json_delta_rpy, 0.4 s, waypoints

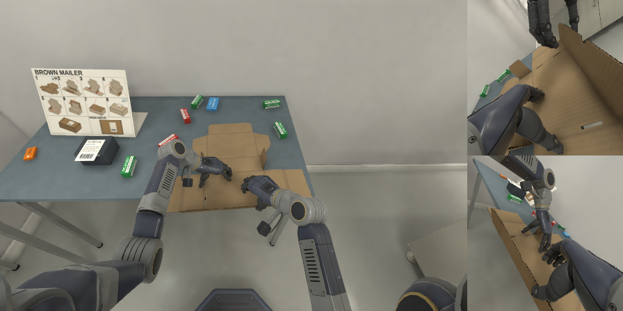R 432 -59 83, 23 17 -96, 76 58 29, 55, tips 17 8 125, 21 77 125, 4 77 125, -12 78 122, -27 80 109. L 539 74 15, 3 -2 -100, -26 96 -2, 96, tips 16 11 123, 21 -106 124, 2 -109 125, -13 -107 122, -28 -104 102. Base. Head 0 50. Camera 107 0 690, 64 0 -77, 0 -100 0

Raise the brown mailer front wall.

{"right": {"position": {"x": 47.0, "y": -3.1, "z": -21.0}, "rotation": {"roll": -3.4, "pitch": 4.0, "yaw": -9.0}, "grip": 0.44, "thumb": {"thumb_x": -3.9, "thumb_y": 13.1, "thumb_z": -1.5}, "index": {"index_x": 0.0, "index_y": 0.1, "index_z": 0.0}, "middle": {"middle_x": 0.0, "middle_y": -0.4, "middle_z": -0.3}, "ring": {"ring_x": 0.0, "ring_y": -0.2, "ring_z": 0.0}, "little": {"little_x": 0.0, "little_y": 0.8, "little_z": 0.0}}, "left": {"position": {"x": -4.8, "y": 0.5, "z": -11.7}, "rotation": {"roll": 0.9, "pitch": 1.2, "yaw": -0.7}, "thumb": {"thumb_x": -0.3, "thumb_y": -0.5, "thumb_z": 0.1}, "index": {"index_x": -0.1, "index_y": 0.0, "index_z": -0.6}, "middle": {"middle_x": 4.0, "middle_y": 4.0, "middle_z": 1.0}, "ring": {"ring_x": 0.0, "ring_y": 0.5, "ring_z": 0.1}, "little": {"little_x": 0.2, "little_y": 0.2, "little_z": 0.7}}, "base": {"forward": -0.3, "left": 0.3, "turn_left": 0.0}, "head": {"pan": -0.2, "tilt": -0.2}}
